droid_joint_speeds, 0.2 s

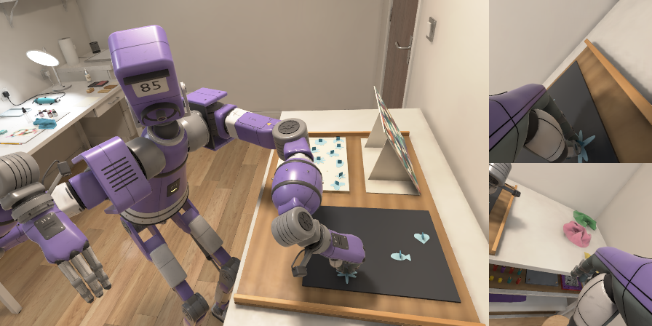R joints -32 77 113 132 101 -98 31, 316 -368 1117, 0 0 -100, 100 0 0, 96, tips 15 -12 123, 21 106 124, 4 106 125, -13 107 122. L joints 123 6 -101 67 55 -100 92, 635 62 913, -6 26 -96, -80 -59 -11, 0, tips 15 -39 124, 17 -50 125, 6 -44 69, -10 -41 61. Torso joints 365. Camera 850 -426 1587, -61 57 -55, 74 66 -13

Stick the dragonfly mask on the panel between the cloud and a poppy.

[0.00, -0.01, 0.00, 0.01, 0.00, 0.00, 0.00, 0.00, 0.000, 0.000, 0.000, 0.000, 0.000, 0.000, 0.000, 0.000, 0.000, 0.000, 0.000, 0.000, 0.06, 0.01, -0.02, 0.03, 0.05, -0.01, 0.00, 1.00, 0.000, 0.000, 0.000, 0.000, 0.000, 0.000, 0.000, 0.000, -0.005, 0.000, -0.005, -0.012, 0.002]
